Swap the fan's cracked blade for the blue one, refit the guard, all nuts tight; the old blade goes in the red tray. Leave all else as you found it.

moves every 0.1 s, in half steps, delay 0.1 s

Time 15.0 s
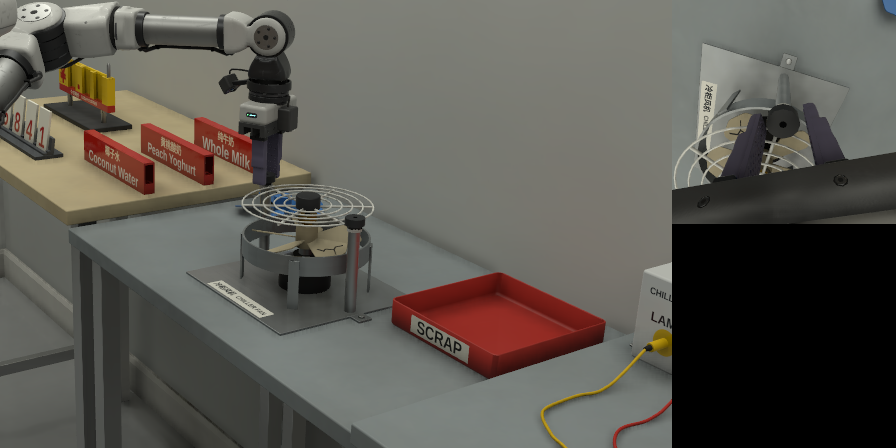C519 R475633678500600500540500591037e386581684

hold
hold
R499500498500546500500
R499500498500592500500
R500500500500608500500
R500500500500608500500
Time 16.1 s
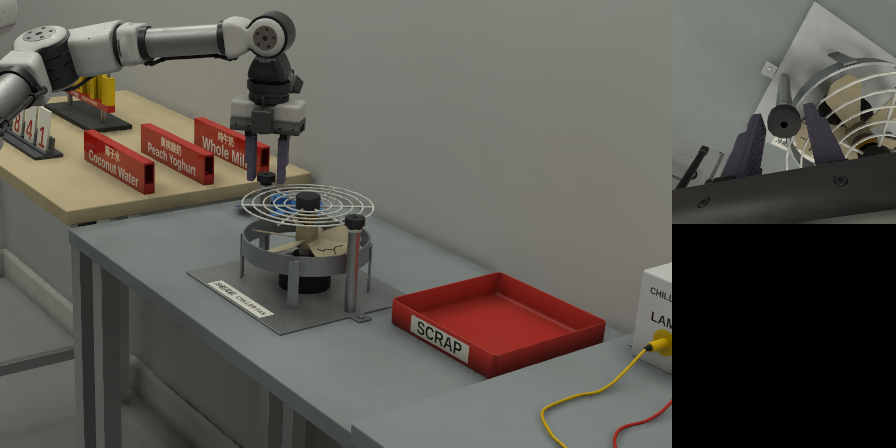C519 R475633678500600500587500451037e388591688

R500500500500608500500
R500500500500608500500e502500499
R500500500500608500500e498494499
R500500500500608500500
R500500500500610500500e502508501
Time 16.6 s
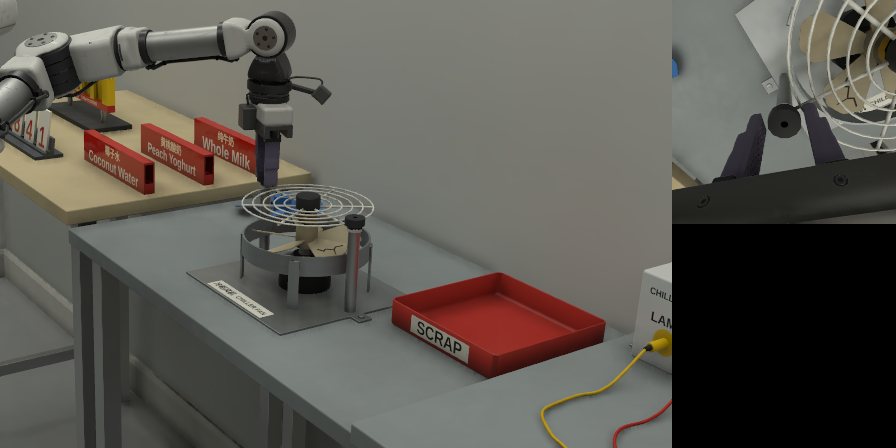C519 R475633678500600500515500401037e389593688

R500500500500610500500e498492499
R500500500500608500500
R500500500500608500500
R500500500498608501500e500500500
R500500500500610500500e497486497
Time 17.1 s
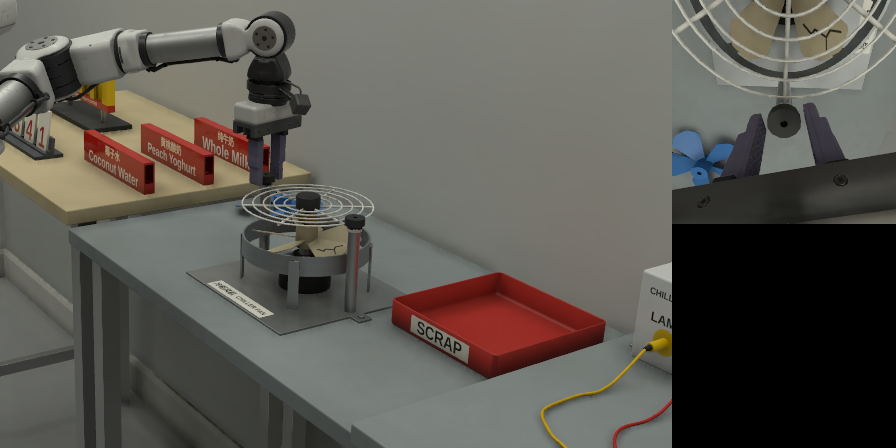C519 R475633678500600500423500436037e389593688

R500500500500610500500
R500500500500608500500
R501500502500608500500e499492498
R500500500500608500500
R500498500500608500500
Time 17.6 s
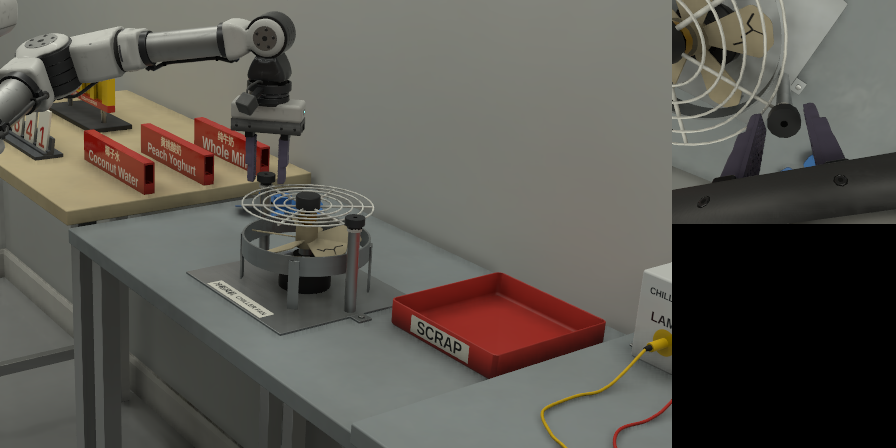C519 R475633678500600500405500532037e388593688

R500502500500610500500e502508501
R500502500500610500500e495486497
R499498498500608500500
R500498500500600500500
R501502502500564500500
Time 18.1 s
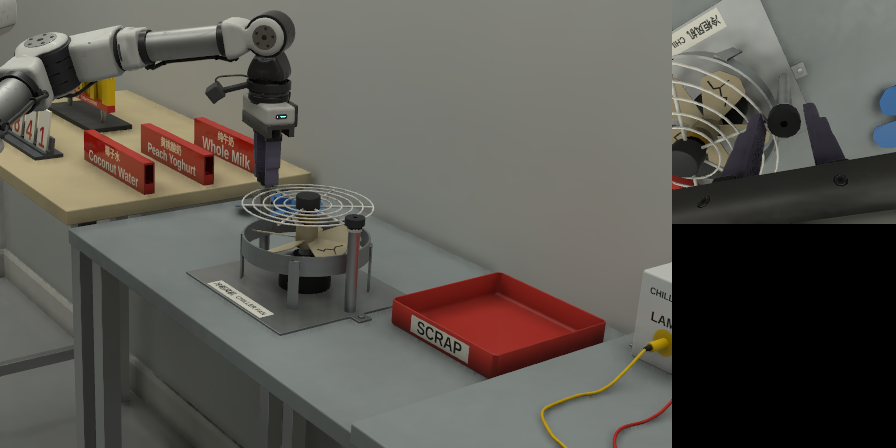C519 R475633678500600500476500597037e389594688

hold
hold
R499500498500500500481
hold
hold
hold
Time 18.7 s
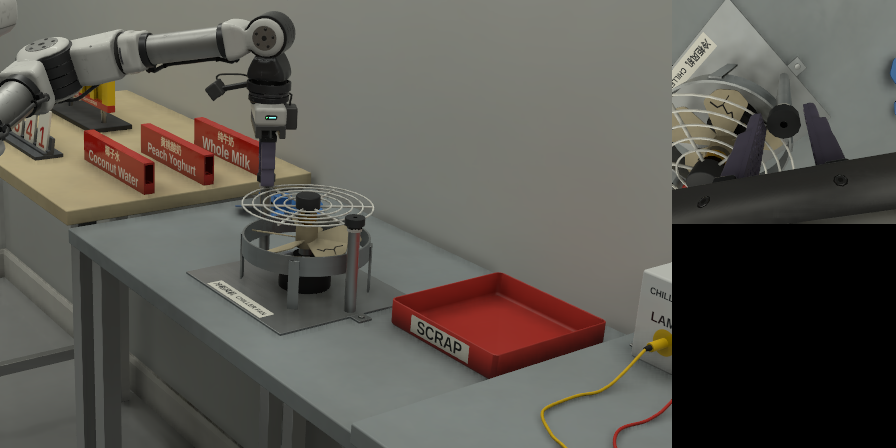C519 R475633678500600500486500599033e389594688

hold
hold
R500500500500492500500
R500500500500454500500
R500500500500414500500
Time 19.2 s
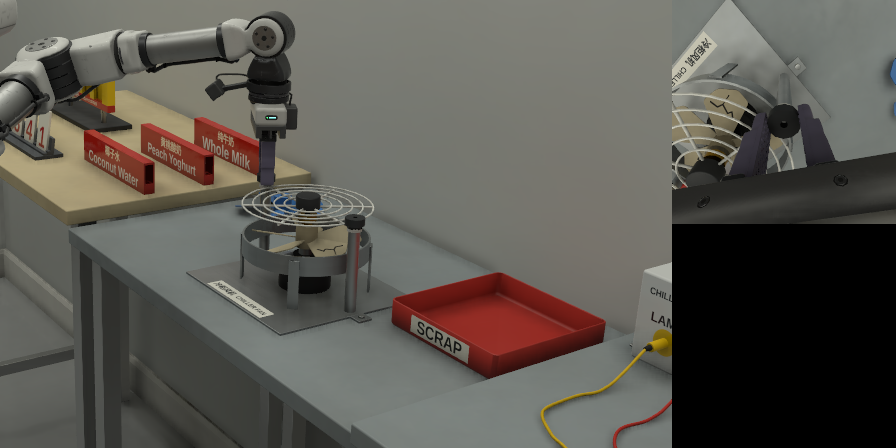C519 R475633678500600500480500598028e389594688

R501500502500396500500
R501498502500392500500
R501498502500390500500
R501498502500390500500
R500498500500392500500
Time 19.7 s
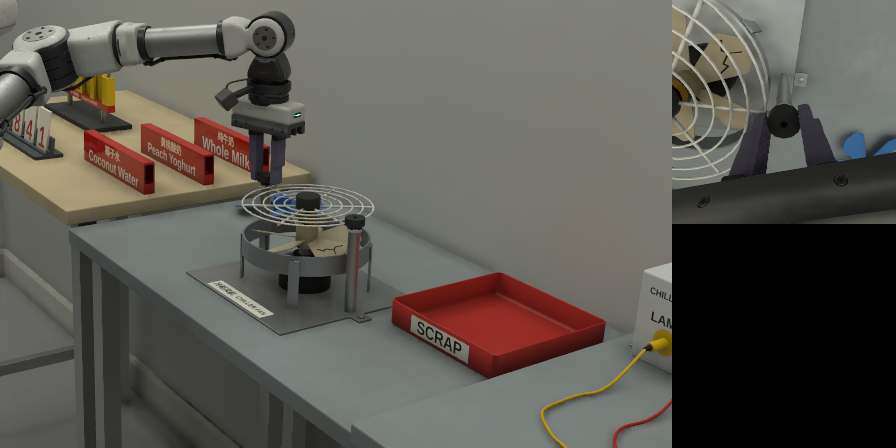C519 R475633678500600500407500537028e387588687

R500498500500392500500
R500498500500390500500e497466488
R500498500500390500500e498482494
R500498500500392500500e502498499
R500498500500392500500
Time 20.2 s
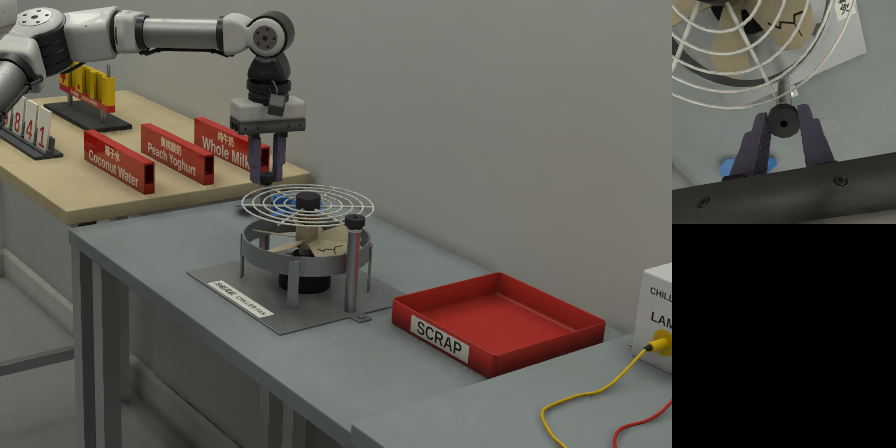C519 R475633678500600500420500440027e386583685

R500498500500392500500e502502499
R500498500500390500500
R502498499500390500500e502504501
R502498501500392500500e503508503
R502498501500392500500
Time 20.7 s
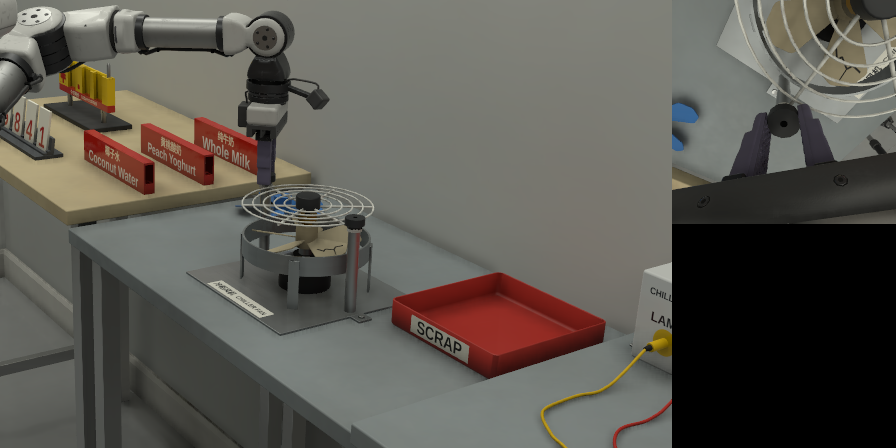C519 R475633678500600500509500400027e387584685

R501498502500390500500e502502499
R501498502500390500500
R501498502500392500500e499496498
R501498502500392500500e503508503
R501498502500390500500
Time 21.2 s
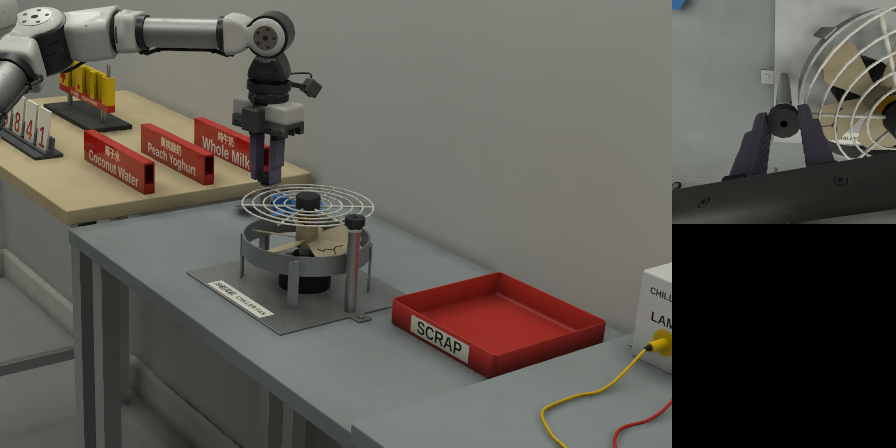C519 R475633678500600500589500455027e387584685

R501498502500390500500e500498500
R501498502500390500500e501504502
R501498502500390500500
R501498502500392500500e495494497
R501498502502392499500e498502501
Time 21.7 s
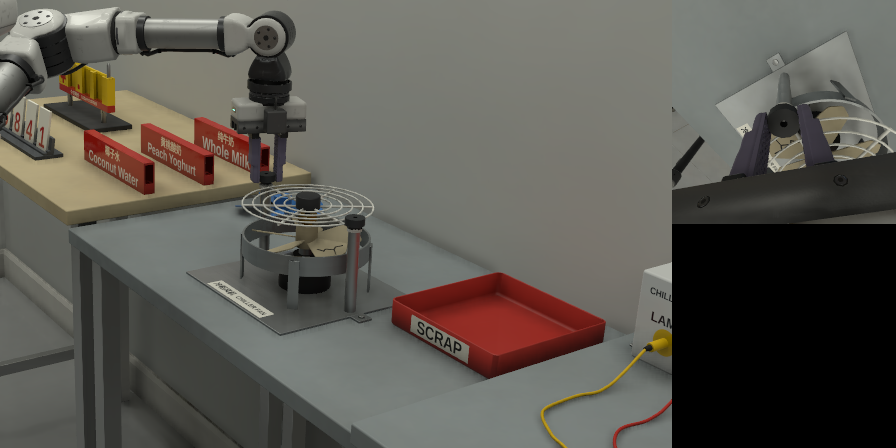C519 R475633678500600500585500553027e387583685

R501498502502398499510
R501498502500436500500
R501498502500476500500
hold
hold
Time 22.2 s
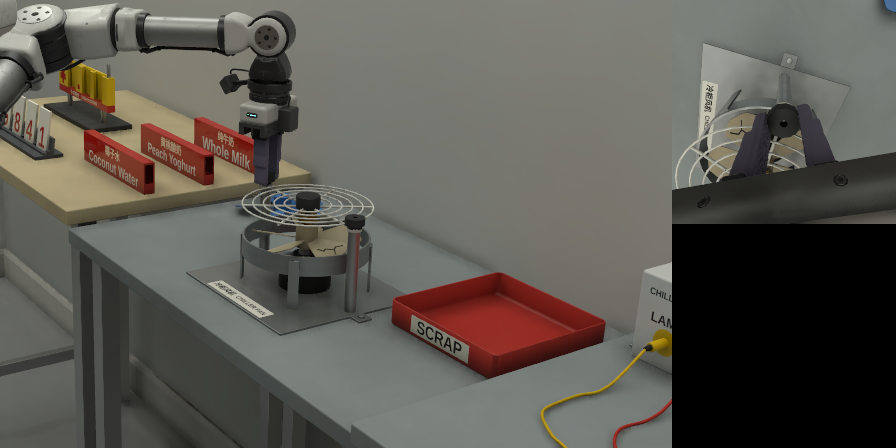C519 R475632678500600500540500592037e387581684

hold
hold
hold
R498500501500544500500
R498500501500588500500
R500502500500602500500
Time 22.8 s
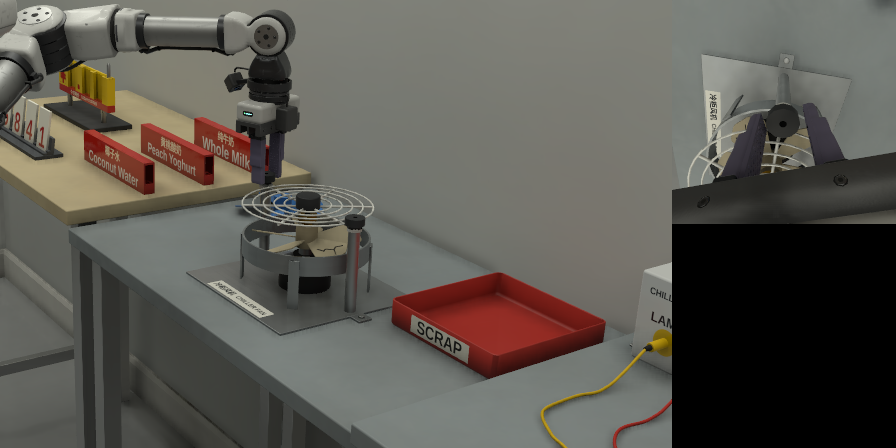C519 R475632678500600500567500574037e387583685

R502502499500602500500
R499500498500604500500e505530509
R500500500500604500500
R500500500500602500500
R500500500500602500500
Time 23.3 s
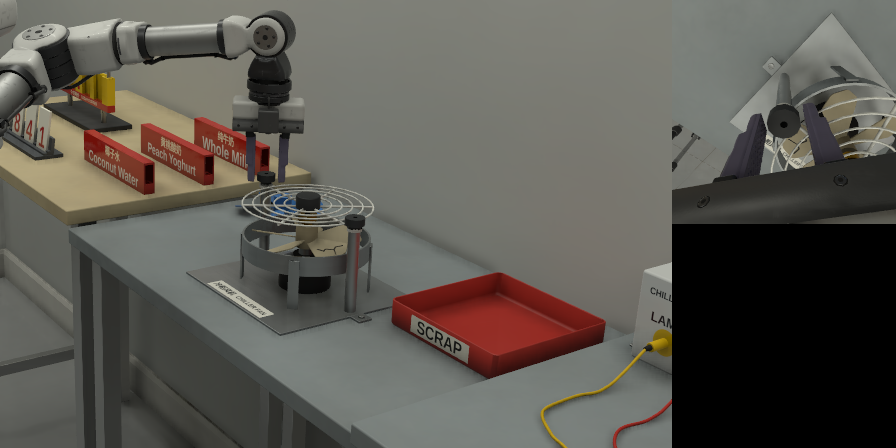C519 R475632678500600500599500487037e388590687

R500500500500604500500
R500502500500604500500
R500500500500604500500e498498501
R500500500500604500500
R500500500500602500500
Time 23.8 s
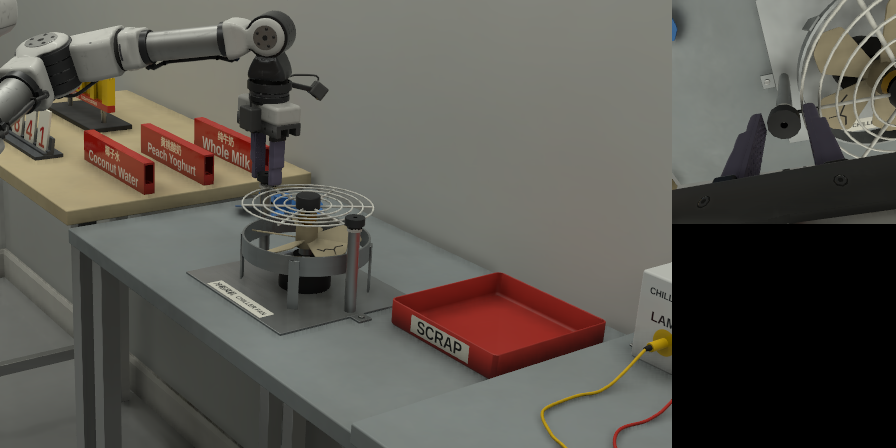C519 R475632678500600500545500411037e389592688

R500502500500602500500e502508501
R500500500500604500500e497486497
R500498500500604500500
R500498500500604500500
R500502500498604501500e502508501
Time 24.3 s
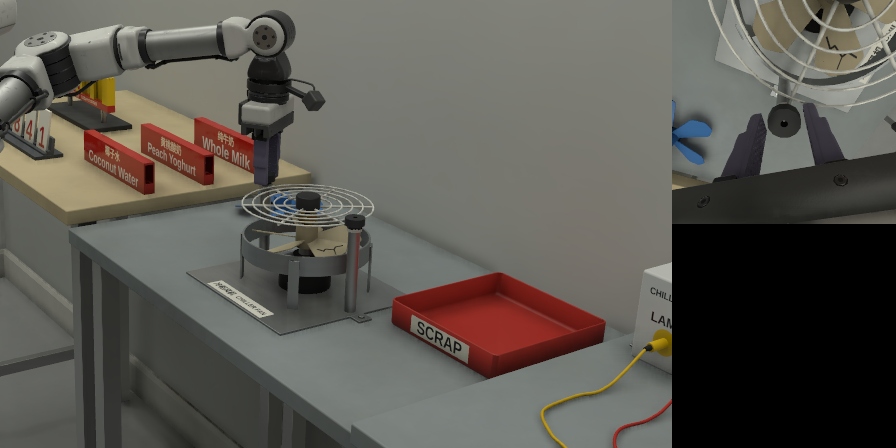C519 R475632678500600500451500413037e389593688

R500500500500602500500e495488497
R500498500500602500500
R500500500500604500500
R500502500500604500500e500500500
R500500500500604500500e495486497
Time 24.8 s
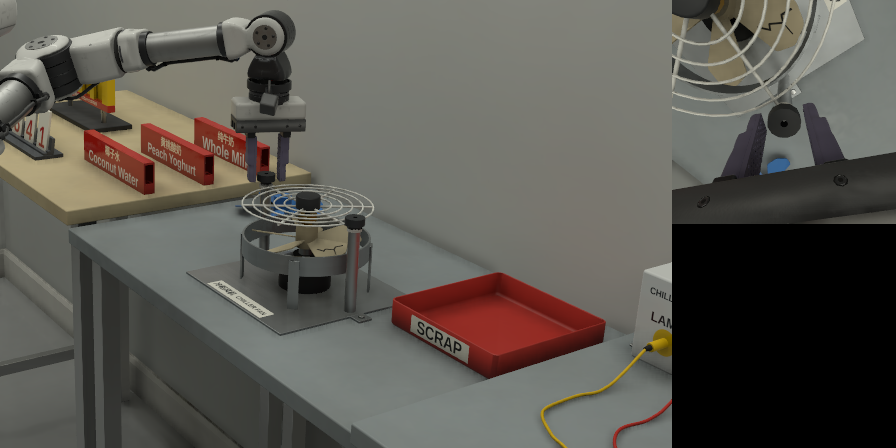C519 R475633678500600500400500491037e389593688

R500498500500602500500
R500500500500602500500
R500502500500604500500e500500500
R500500500500604500500e497486497
R500498500500604500500
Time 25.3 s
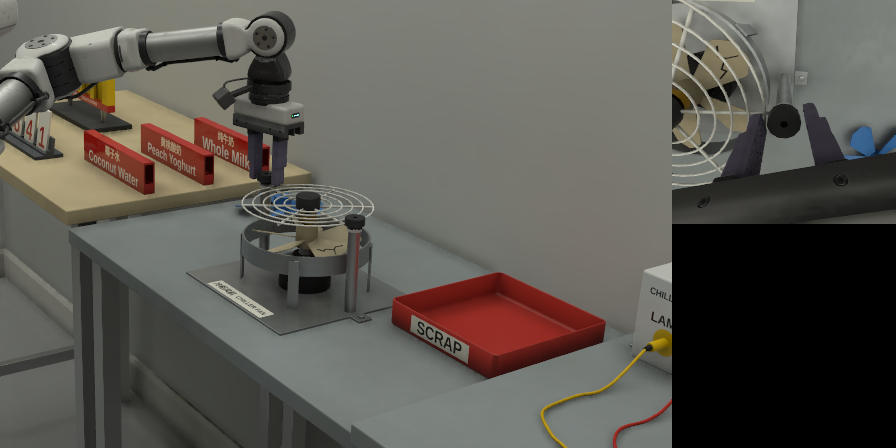C519 R475633678500600500436500577037e388592688

R500500500500604500500
R500502500500596500500
R500500500500560500500
hold
hold
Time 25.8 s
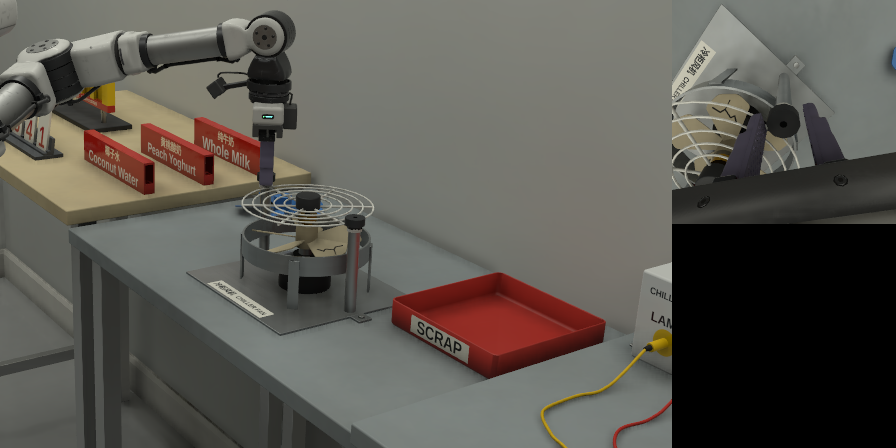C519 R475632678500600500497500600037e389595688

R500500500500500500481
hold
hold
hold
hold
hold
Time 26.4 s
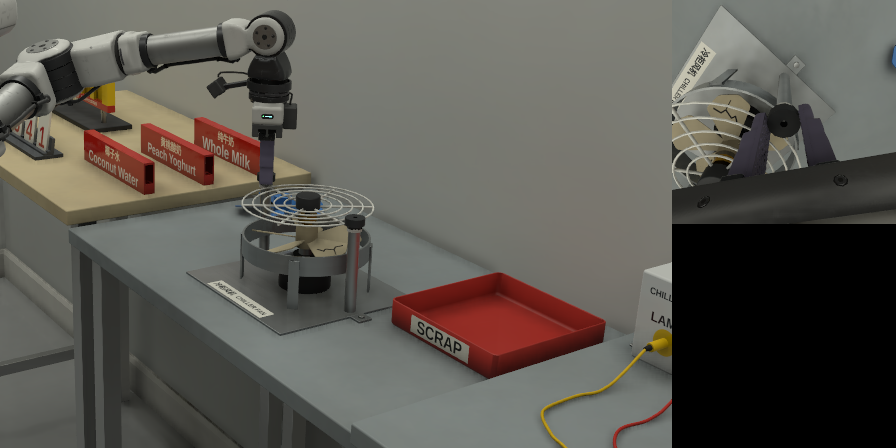C519 R475632678500600500497500600029e389595688

R500500500500492500500
R500500500502456499500
R500500500500418500500
R500500500500400500500
R500500500500398500500
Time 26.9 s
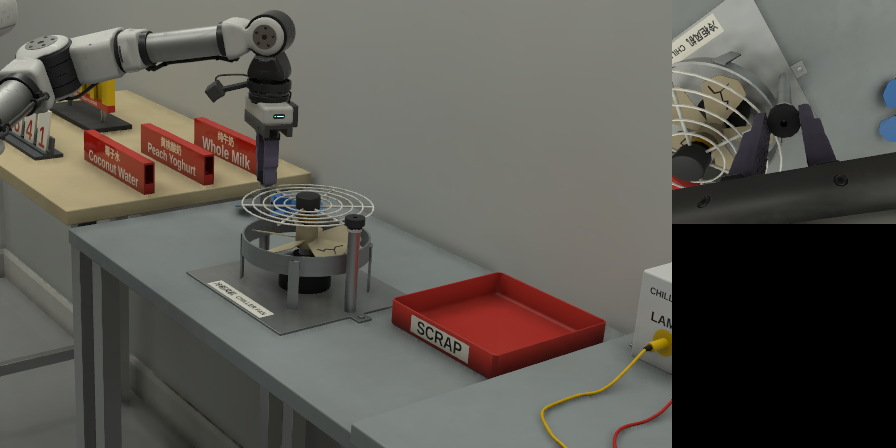C519 R475632678500600500448500586029e388593688

R500500500500398500500
R500500500501396502500
R500500500500396500500
R500500500500396500500
R500500500500396500500
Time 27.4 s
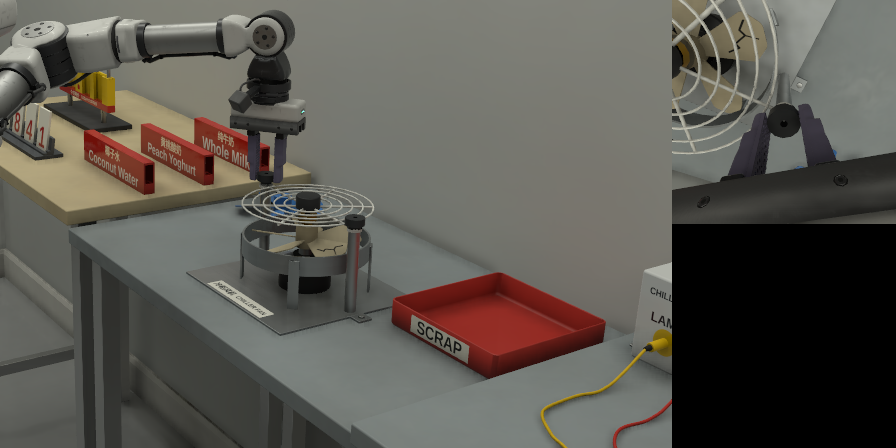C519 R475632678500600500400500506029e387587686

R501500502500396500500
R501500502500398500500
R500500500500396500500e499494498
R500500500500396500500
R500500500500396500500e501494498
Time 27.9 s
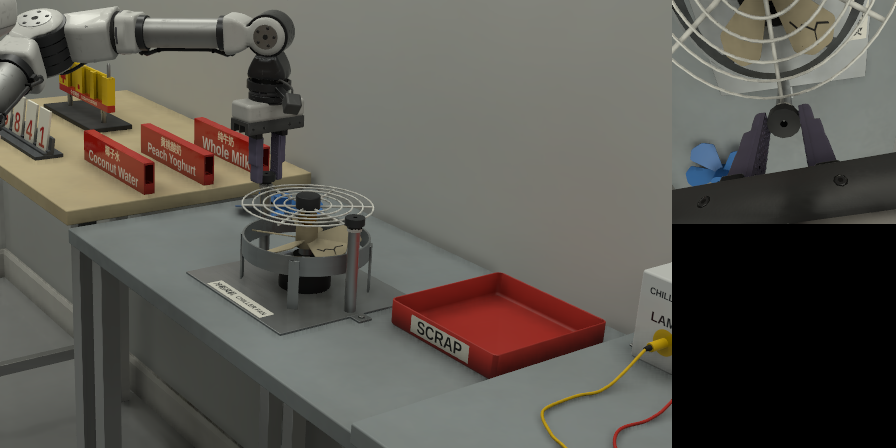C519 R475632678500600500439500421029e387583685

R500500500500396500500e503508503
R501500502500398500500
R501500502500398500500e502500499
R501500502500396500500e501506502
R501500502500396500500
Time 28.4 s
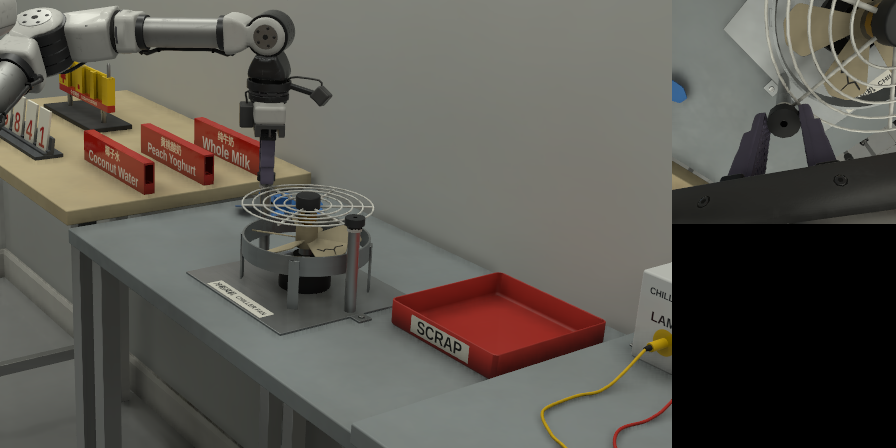C519 R475632678500600500531500405029e387583685

R501500502500396500500e500500500
R501500502500396500500e501506502
R501500502500396500500
R501500502500396500500e500502500
R501500502500396500500e499506502
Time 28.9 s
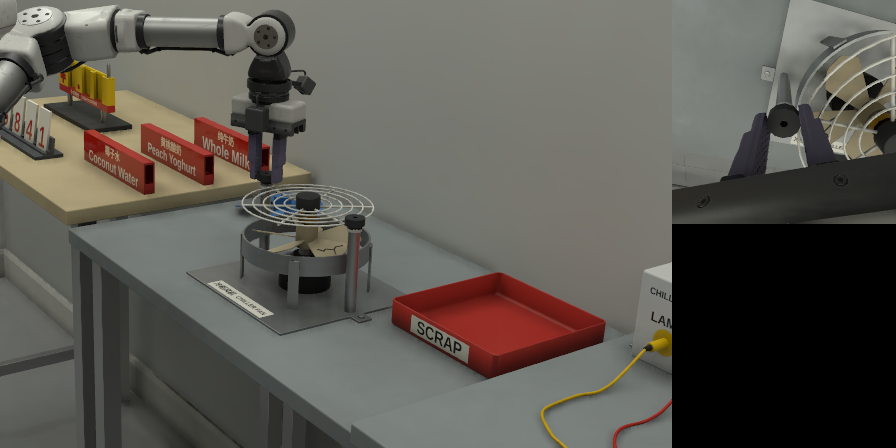C519 R475632678500600500598500481029e387583685

R501500502500396500500e496496499
R501500502500396500500e499504502
R501500502500396500500
R501500502502396499500
R501500502502396499500
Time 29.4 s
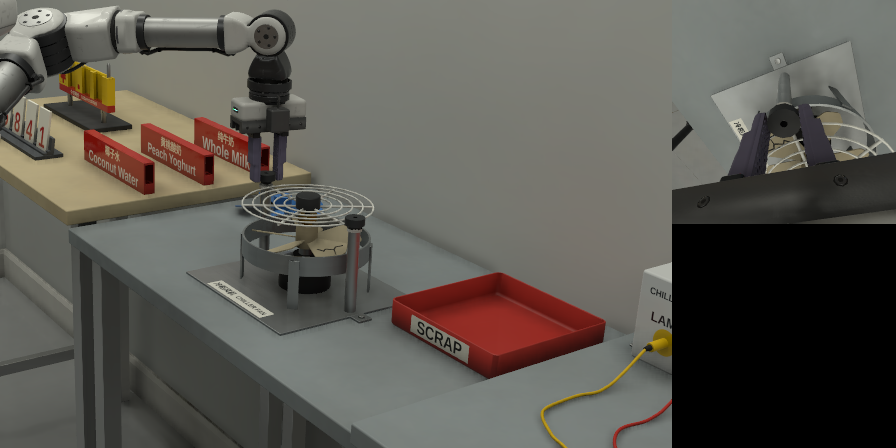C519 R475632678500600500577500564029e387581684

R501500502502404499510e495478491
R501500502502440499508
R501500502502478499500
hold
hold
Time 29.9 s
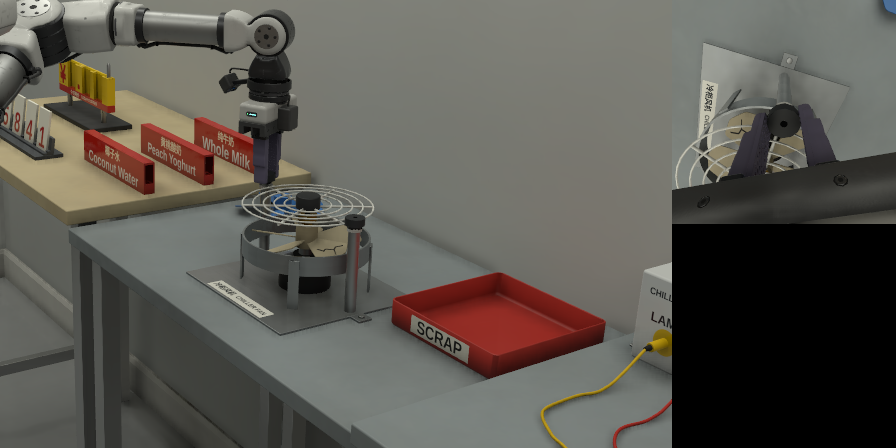C519 R475632678500600500540500592037e386578683

hold
hold
hold
R500500500500546500500
R500500500500592500500
R500500500498610501500
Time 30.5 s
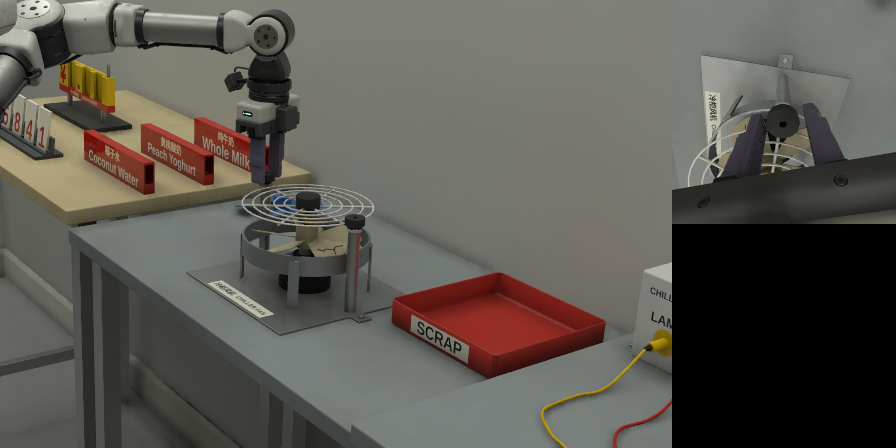C519 R475632678500600500568500573037e386581684

R500500500500610500500
R499500498500610500500
R499502498500610500500
R500500500500610500500
R500500500500610500500
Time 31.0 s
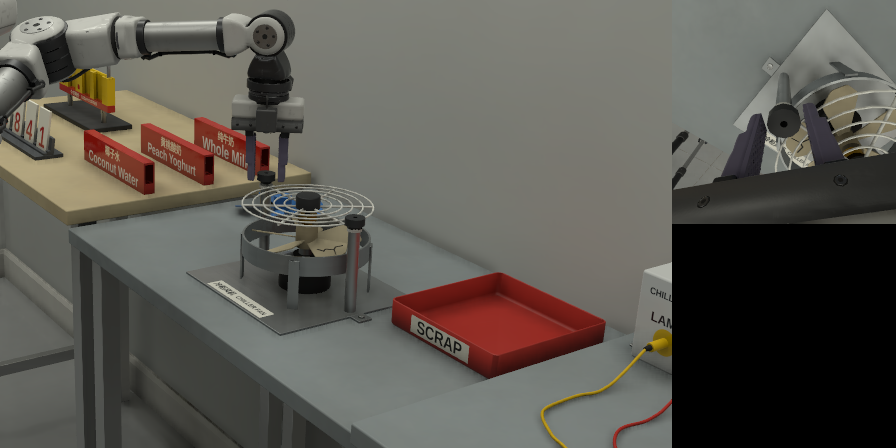C519 R475632678500600500598500478037e387588687

R500500500500610500500e508532508
R500502500500610500500
R500502500500610500500
R500498500500610500500e500500500
R500500500500610500500e499492498
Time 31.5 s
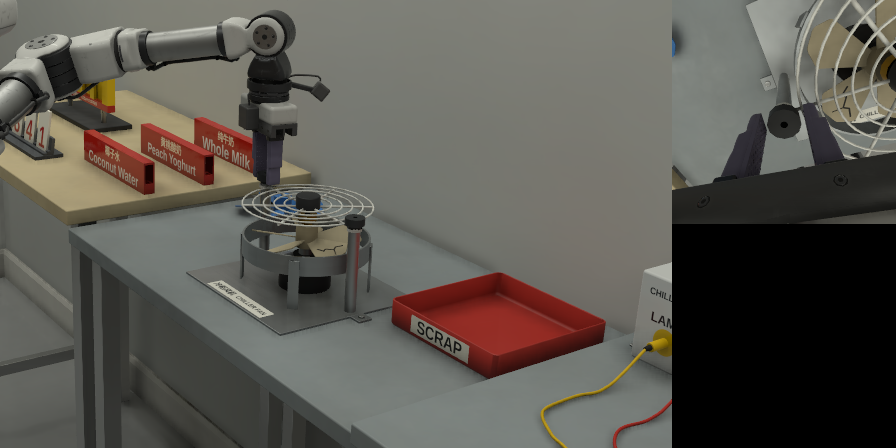C519 R475632678500600500521500402037e389593688

R500500500500610500500
R500500500500610500500
R500500500500610500500e498492499
R500500500500610500500
R500500500500610500500
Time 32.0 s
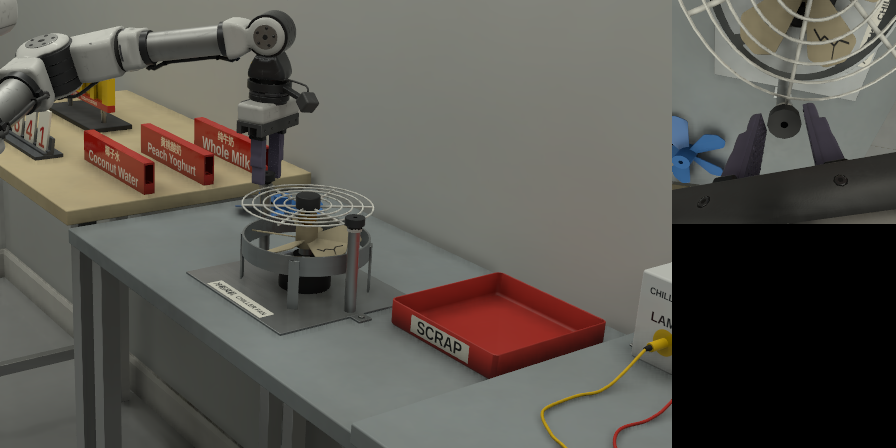C519 R475632678500600500434500424037e389593688

R500502500500610500500e500500500
R500500500500610500500e497486497
R500498500500610500500
R500500500500610500500
R500502500500612500500e498494499
